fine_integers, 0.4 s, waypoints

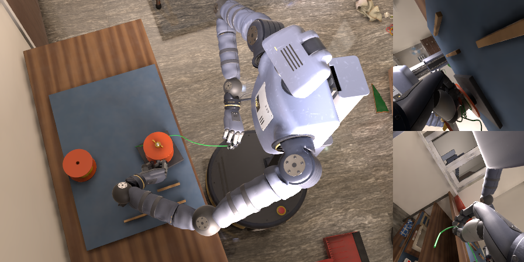R 198 4 851, 33 55 -77, -14 83 54, 0, tips 15 40 124, 24 54 125, 6 55 125, -10 41 64, -21 39 58. L 485 22 854, -19 -91 -38, 89 -32 31, 0, tips 21 -44 80, 17 -46 124, 6 -43 74, -10 -40 67, -22 -39 60. Base. Camera 429 506 2355, -7 -36 -93, -99 15 1
19806,434,85067,-580,26520,8158,0,1539,4029,12447,2391,5417,12506,604,5469,12515,-996,4077,6449,-2145,3949,5820,48507,2196,85421,18189,10103,-9196,0,2114,-4410,8040,1742,-4641,12407,626,-4333,7439,-994,-3990,6652,-2240,-3913,5985,0,0,0

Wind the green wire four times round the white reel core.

20284,4305,85109,709,26314,7838,48,1563,4179,12398,2392,5412,12503,595,5342,12410,-1001,4075,6427,-2072,3957,5760,48448,1982,85402,18182,10090,-9204,0,2109,-4422,8047,1642,-5041,12507,632,-4328,7517,-995,-3984,6652,-2240,-3920,5986,-2,-1,-2
